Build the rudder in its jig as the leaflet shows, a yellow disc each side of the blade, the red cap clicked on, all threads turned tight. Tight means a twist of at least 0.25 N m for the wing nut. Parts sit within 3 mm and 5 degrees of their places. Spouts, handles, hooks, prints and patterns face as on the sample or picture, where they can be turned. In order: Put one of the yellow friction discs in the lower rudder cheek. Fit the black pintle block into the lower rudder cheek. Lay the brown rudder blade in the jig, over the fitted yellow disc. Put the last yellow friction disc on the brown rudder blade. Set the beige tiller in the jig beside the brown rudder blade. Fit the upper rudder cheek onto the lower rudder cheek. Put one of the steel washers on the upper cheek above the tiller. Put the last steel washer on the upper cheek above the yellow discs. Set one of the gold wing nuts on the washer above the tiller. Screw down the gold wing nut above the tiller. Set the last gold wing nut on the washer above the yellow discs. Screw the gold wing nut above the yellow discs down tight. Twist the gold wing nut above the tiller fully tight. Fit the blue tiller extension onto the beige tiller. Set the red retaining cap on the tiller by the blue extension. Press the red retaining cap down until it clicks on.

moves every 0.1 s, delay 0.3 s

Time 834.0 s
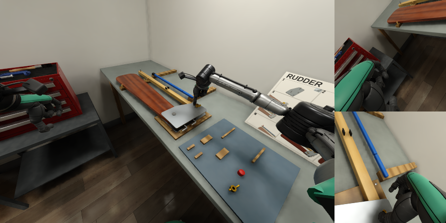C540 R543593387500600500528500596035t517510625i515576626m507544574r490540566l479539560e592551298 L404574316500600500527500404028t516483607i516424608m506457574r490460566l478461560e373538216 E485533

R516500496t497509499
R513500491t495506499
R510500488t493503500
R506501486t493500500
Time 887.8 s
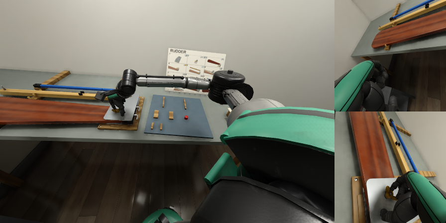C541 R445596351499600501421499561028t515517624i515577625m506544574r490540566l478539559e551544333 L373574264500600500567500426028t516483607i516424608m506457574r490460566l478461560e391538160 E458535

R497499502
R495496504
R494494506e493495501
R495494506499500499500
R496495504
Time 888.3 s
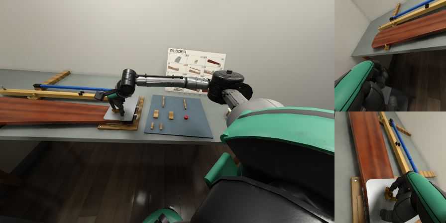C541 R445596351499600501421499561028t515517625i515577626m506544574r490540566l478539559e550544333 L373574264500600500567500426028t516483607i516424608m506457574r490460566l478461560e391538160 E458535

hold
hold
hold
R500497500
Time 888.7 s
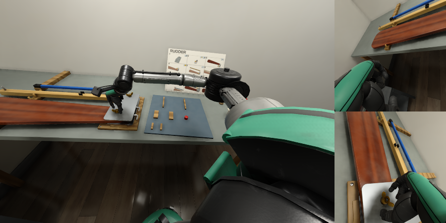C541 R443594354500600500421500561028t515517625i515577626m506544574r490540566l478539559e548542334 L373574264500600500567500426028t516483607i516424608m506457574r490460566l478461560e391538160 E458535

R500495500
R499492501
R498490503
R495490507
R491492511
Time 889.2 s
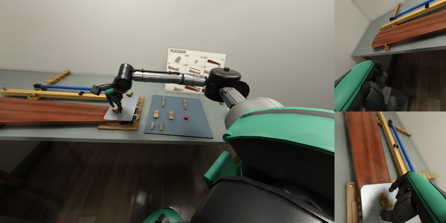C541 R442593354500600500421500561028t515517625i515577626m506544574r490540566l478539559e547542334 L373574264500600500567500426028t516483607i516424608m506457574r490460566l478461560e391538160 E458535

R488496514
R487500515
R489504513
R492507509
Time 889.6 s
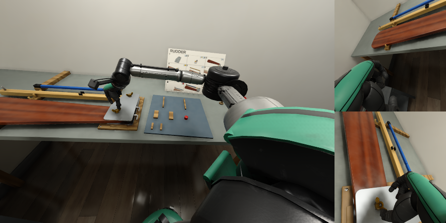C541 R440589357500600500421500561028t515517625i515577626m506544574r490540566l478539559e545541334 L373574264500600500567500426028t516483607i516424608m506457574r490460566l478461560e391538160 E458535

R496508505
R498509502
R500507501
R501505500
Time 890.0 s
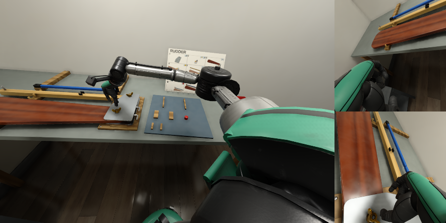C541 R435590362500600499421501561028t515517625i515577626m506544574r490540566l478539559e539542334 L373574264500600500567500426028t516483607i516424608m506457574r490460566l478461560e391538160 E458535

R506502501
R511500501
R514499499
R513500495e514496500
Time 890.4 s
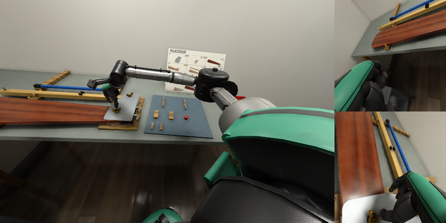C541 R435594363500600500421500561028t515517625i515577626m506544574r490540566l478539559e539543334 L373574264500600500567500426028t516483607i516424608m506457574r490460566l478461560e391538160 E458535

R510500491
R507500488
R503500486t500496500
R500500486
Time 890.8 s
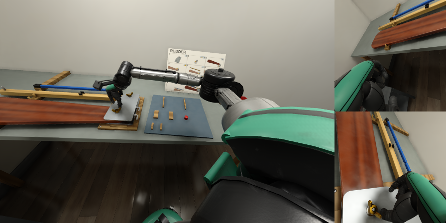C541 R439594363500600500421500561027t515518624i515577626m506544574r490540566l478539559e544543334 L373574264500600500567500426028t516483607i516424608m506457574r490460566l478461560e391538160 E458535

R496500486t501495500
R492500488t502495500
R488499491
R486499495t504497501
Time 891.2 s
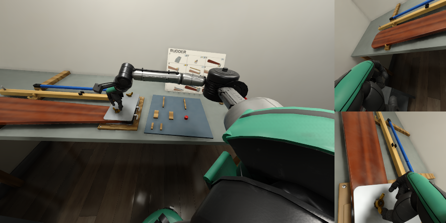C541 R441594357500600500421500561026t514519624i515577626m506544574r490540566l478539559e546542334 L373574264500600500567500426028t516483607i516424608m506457574r490460566l478461560e391538160 E458535

R485499499
R486499504t505501501
R489499508t505504500
R492499510t504507500
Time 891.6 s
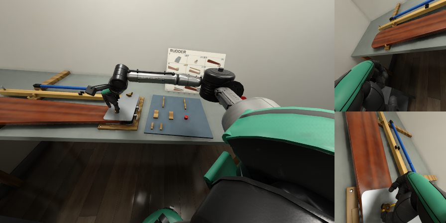C541 R437594354500600500421500561032t512513624i515577626m506544574r490540566l478539559e542543334 L373574264500600500567500426028t516483607i516424608m506457574r490460566l478461560e391538160 E458535

R496500507t503509499
Rt502510499
R499499502t500511499
Rt499510499
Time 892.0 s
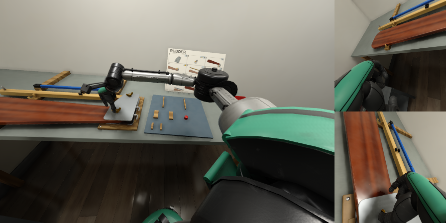C541 R433594356500600499421501561036t516510625i515577626m506544574r490540566l478539559e538543334 L373574264500600500567500426028t516483607i516424608m506457574r490460566l478461560e391538161 E458535

Rt499510499
Rt498508499
Rt497507499
hold
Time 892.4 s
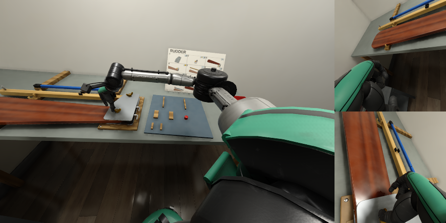C541 R433594357500600499421501561030t518515624i515577626m506544574r490540566l478539559e537543334 L373574264500600500567500426028t516483607i516424608m506457574r490460566l478461560e391538161 E458535

Rt497505500
Rt497504500
R499499502t496503500
R499499505t497502500
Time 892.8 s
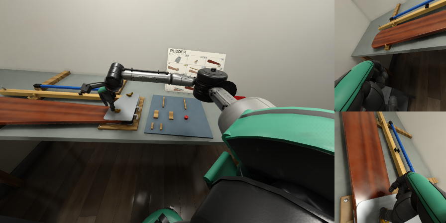C541 R433594357500600500421500561026t517519624i515577626m506544574r490540566l478539559e537543334 L373574264500600500567500426028t516483607i516424608m506457574r490460566l478461560e391538161 E458535

R499499508t497502500
R500499509t497502499
R501500509t497502499
hold
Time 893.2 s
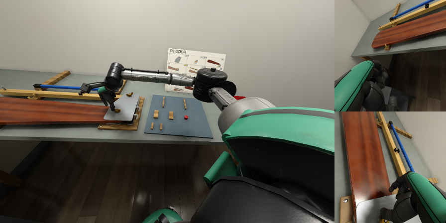C541 R432594357500600500421500561026t516519625i515577626m506544574r490540566l478539559e537543334 L373574264500600500567500426028t516483607i516424608m506457574r490460566l478461560e391538161 E458535

hold
Rt497501500
Rt496500500
R502499503
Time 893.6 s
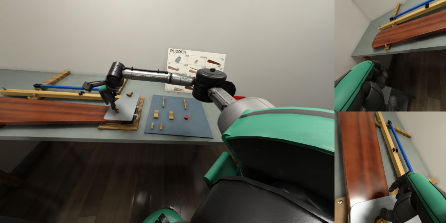C541 R432594360500600500421500561026t516519624i515577626m506544574r490540566l478539559e537543334 L373574264500600500567500426028t516483607i516424608m506457574r490460566l478461560e391538161 E458535

R504499505t496499500
R505499507
R506499508
R507500507t496499500
R505500505
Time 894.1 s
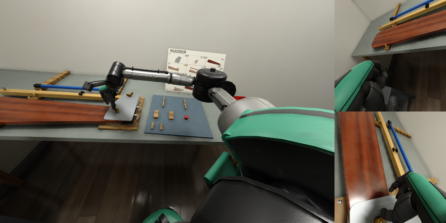C541 R433594360500600500421500561026t515519624i515577626m506544574r490540566l478539559e537543334 L373574264500600500567500426028t516483607i516424608m506457574r490460566l478461560e391538161 E458535

Rt495498499
Rt494497499
hold
R503500503t494496500
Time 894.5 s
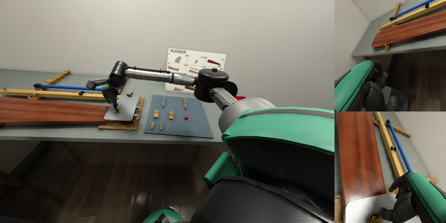C541 R434594362500600500421500561026t516519625i515577626m506544574r490540566l478539559e538544334 L373574264500600500567500426028t516483607i516424608m506457574r490460566l478461560e391538161 E458535

R506500503
R508500504t494496500
R509500504t493496500e507496501
R509500504t492495500
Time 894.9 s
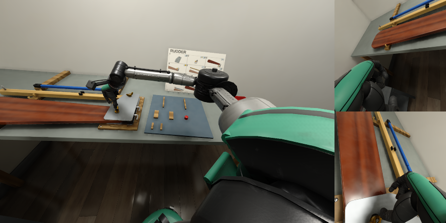C541 R434594362500600500421500561027t516519624i515577626m506544574r490540566l478539559e539544334 L373574264500600500567500426028t516483607i516424608m506457574r490460566l478461560e391538161 E458535

hold
Rt490493500
Rt490492500
Rt489492500
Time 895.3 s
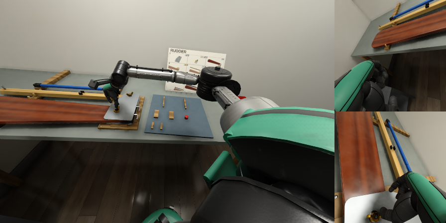C541 R436593362500600500421500562025t518520624i515577626m506544574r490540566l478539559e541542334 L373574264500600500567500426028t516483607i516424608m506457574r490460566l478461560e391538161 E458535

Rt489491500
Rt488491500
Rt488490499
Rt488490499
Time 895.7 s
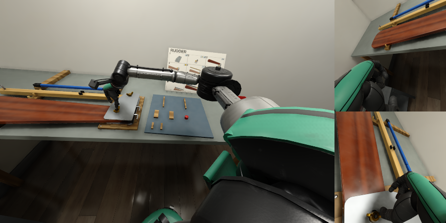C541 R436593362500600500421500562025t518520624i515577626m506544574r490540566l478539559e541542334 L373573264500600500567500426028t516483607i516424608m506457574r490460566l478461560e391538161 E458535

R506501503t488490499
R507501503t487490499
R509501503t487489499
R510501503
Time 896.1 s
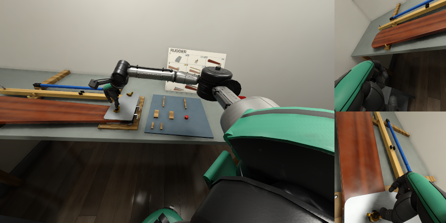C541 R436593362500600500421500562026t517519624i515577626m506544574r490540566l478539559e541542334 L373573264500600500567500426028t516483607i516424608m506457574r490460566l478461560e391538161 E458535

R510501502
Rt486487499
hold
Rt486484498
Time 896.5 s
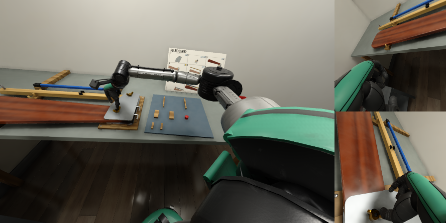C541 R437593362499600500421500562025t517520624i515577626m506544574r490540566l478539559e542542334 L373574264500600500567500426028t516483607i516424608m506457574r490460566l478461560e391538161 E458535

Rt485483498
hold
R505502504t485482499
R503502504t486481499
R500502504t486481498
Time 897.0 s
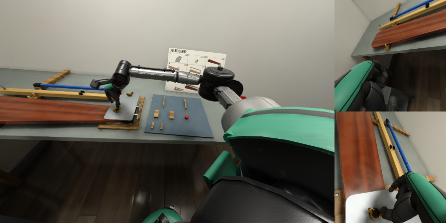C541 R438593362499600500421500562024t516521624i515577626m506544574r490540566l478539559e543542334 L373574264500600500567500426028t516483607i516424608m506457574r490460566l478461560e391538161 E458535

R497501503
R495498502t496484499
R495493501t499488500
R497485501t502491500
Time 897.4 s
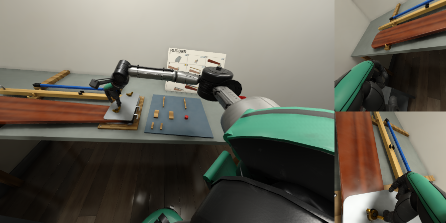C541 R437593363500600500421500562029t507516624i515577626m506544574r490540566l478539559e541542334 L373573264500600500567500426028t516483607i516424608m506457574r490460566l478461560e391538160 E458535

R501480499t505496500
R514480484t507504501
R527484468t507511501
R523490474t506512501
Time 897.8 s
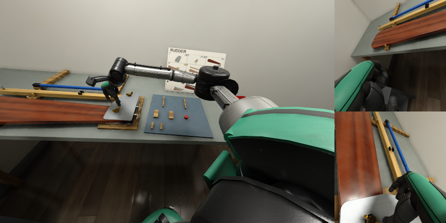C541 R434592363500600500421500561039t504506623i515577626m506544574r490540566l478539559e538541334 L373573263500600500567500426028t516483607i516424608m506457574r490460566l478461560e391537160 E458535

R510496489t504509500
hold
hold
hold
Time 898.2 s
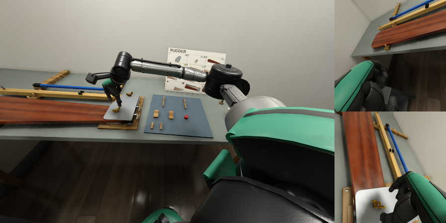C541 R442584354500600500421499561033t513512624i515577626m506544574r490540566l478539559e547539334 L373573264500600500567500426028t516483607i516424608m506457574r490460566l478461560e391538160 E458535

hold
R499500503e498496500
R497502507
R493505512
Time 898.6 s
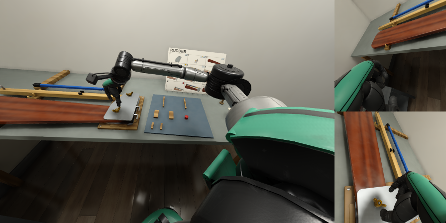C541 R443584354500600500421500561028t515517624i515577626m506544574r490540566l478539559e548539334 L373573264500600500567500426028t516483607i516424608m506457574r490460566l478461560e391538160 E458535

R491508515
R491509516
R492510515
R495512510
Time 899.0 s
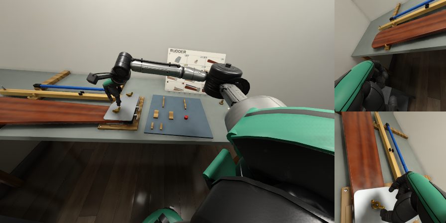C541 R441585356500600500421500561028t515517624i515577626m506544574r490540566l478539559e546539334 L373574264500600500567500426028t516483607i516424608m506457574r490460566l478461560e391538161 E458535

R498512505
R501510501
R503507499
R504504497
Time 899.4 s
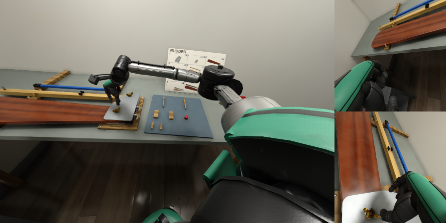C541 R437590363500600499421501561028t515517624i515577626m506544574r490540566l478539559e541541334 L373574264500600500567500426028t516483607i516424608m506457574r490460566l478461560e391538160 E458535

R504502497
R504502497t500496501
Rt500494501
R502502498t500492501
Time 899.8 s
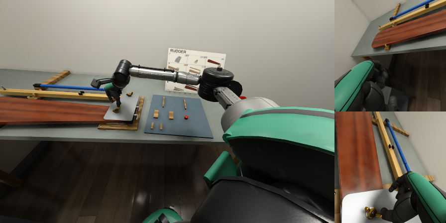C541 R438593363500600500421500561025t515520624i515577626m506544574r490540566l478539559e542542334 L373574264500600500567500426028t516483607i516424608m506457574r490460566l478461560e391538160 E458535

Rt500490501
Rt500489501
Rt500488501
Rt500487501
R503502498t500486501
R504502497t500485501
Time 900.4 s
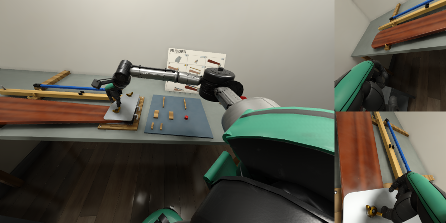C541 R439593362500600500421500561022t515523624i515577626m506544574r490540566l478539559e543542334 L373574264500600500567500426028t516483607i516424608m506457574r490460566l478461560e391538160 E458535

R504502496t499484500
R505502495t499482500
R505502495t500482500
R505502496t500480500
R504502496t500479501
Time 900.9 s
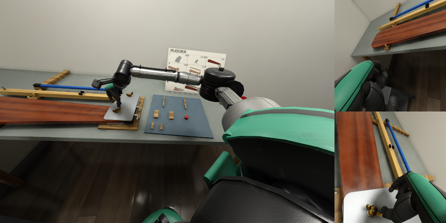C541 R439593362500600500421500561023t515522624i515577626m506544574r490540566l478539559e544542334 L373574264500600500567500426028t516483607i516424608m506457574r490460566l478461560e391538160 E458535

Rt500478501
Rt500477500
Rt500477500
Rt500476500
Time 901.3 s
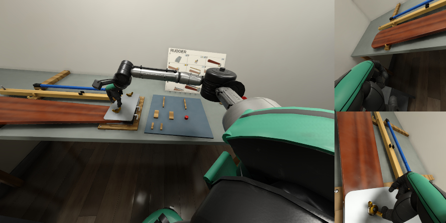C541 R440593362500600500421500561023t515522623i515577626m506544574r490540566l478539559e544542334 L373574264500600500567500426028t516483607i516424608m506457574r490460566l478461560e391538160 E458535

hold
Rt500476499
Rt500476499
R505502495t500475499
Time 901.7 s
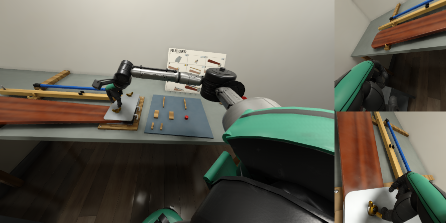C541 R440593362500600500421500561025t515520624i515577626m506544574r490540566l478539559e544542334 L373574264500600500567500426028t516483607i516424608m506457574r490460566l478461560e391538160 E458535

R505502494
R505502494
R506502493
Rt501476499
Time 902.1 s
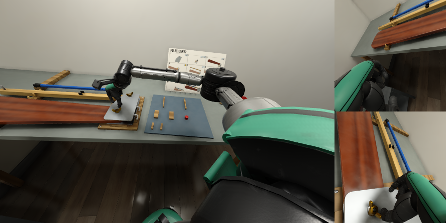C541 R440593361499600500421500561026t515519624i515577626m506544574r490540566l478539559e545542334 L373574264500600500567500426028t516483607i516424608m506457574r490460566l478461560e391538160 E458535

hold
hold
Rt502477499
Rt502478499
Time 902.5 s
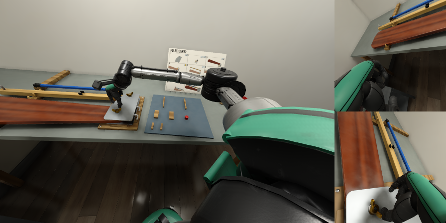C541 R440593361499600500421499562025t515521624i515577626m506544574r490540566l478539559e545542334 L373574264500600500567500426028t516483607i516424608m506457574r490460566l478461560e391538160 E458535

Rt502479499
Rt502480499
Rt503481500
Rt503482500
Rt503483500
R503501495t503484500
hold
R502501497
R501500499
R500498500t503484501
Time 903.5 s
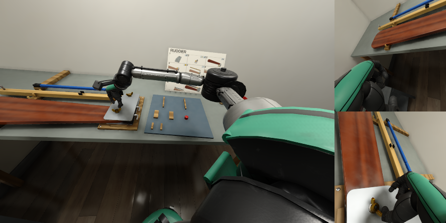C541 R440593361500600500421500561023t516522621i515577626m506544574r490540566l478539559e545542334 L373574264500600500567500426028t516483607i516424608m506457574r490460566l478461560e391538160 E458535

R499495501
R499490501
R501486497
R503484491t501494500
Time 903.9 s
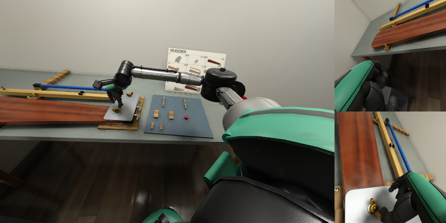C541 R440593362500600500421500561026t517519621i515577626m506544574r490540566l478539559e545543334 L373574264500600500567500426028t516483607i516424608m506457574r490460566l478461560e391538160 E458535

R504485487t497506502e507491500
R506488484t497510502
R506491485t497510502
R504494489t499505501
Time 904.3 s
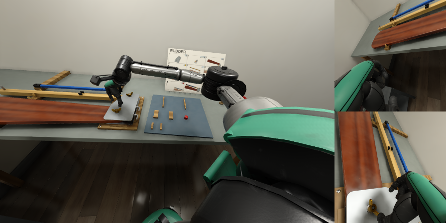C541 R440587360500600500421500561038t519507622i515577626m506544574r490540566l478539559e544541334 L373574264500600500567500426028t516483607i516424608m506457574r490460566l478461560e391538161 E458535

R503497493
hold
R500499499
hold
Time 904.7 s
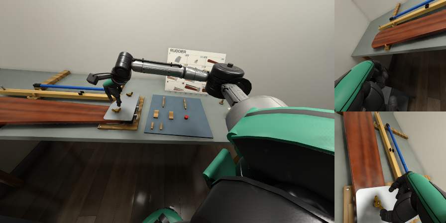C541 R443584354500600500421500561028t515517624i515577626m506544574r490540566l478539559e548539334 L373573264500600500567500426028t516483607i516424608m506457574r490460566l478461560e391538160 E458535

hold
R501500507500501500500
R503500516
R505500528500502500500
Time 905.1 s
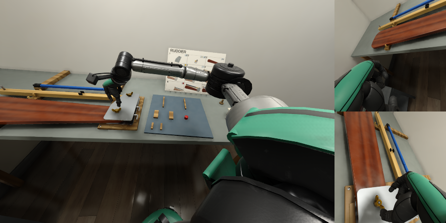C541 R443584354500600500421500561028t515517624i515577626m506544574r490540566l478539559e548539334 L373573264500600500567500426028t516483607i516424608m506457574r490460566l478461560e391538160 E458535

R507500539500503500500
R508500547500503500500
R508501551501503500500
R508501549501503500500
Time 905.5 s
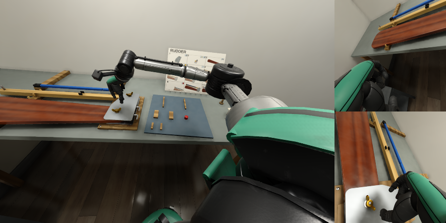C541 R444584363500600500423500563028t515517624i515577626m506544574r490540566l478539559e548539334 L373573264500600500567500426028t516483607i516424608m506457574r490460566l478461560e391538160 E458535

R507500543500503500500e488498500
R505499531500503501500
R504499520
R502500510
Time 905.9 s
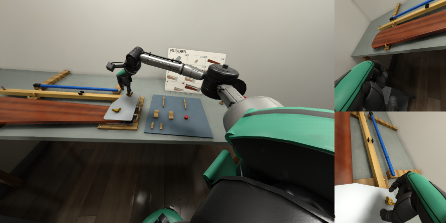C541 R447584384501600499426501567028t515517624i515577626m506544574r490540566l478539559e544540334 L373573264500600500567500426028t516483607i516424608m506457574r490460566l478461560e391538160 E458535

R500499503501500500500
hold
hold
R499501503
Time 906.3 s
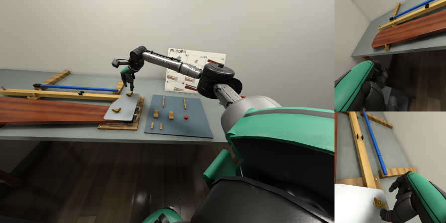C541 R448584392500600499427500568028t515517624i515577626m506544574r490540566l478539559e541540334 L373574264500600500567500426028t516483607i516424608m506457574r490460566l478461560e391538160 E458535

R498503507
R496505511
R494507515
R494510516
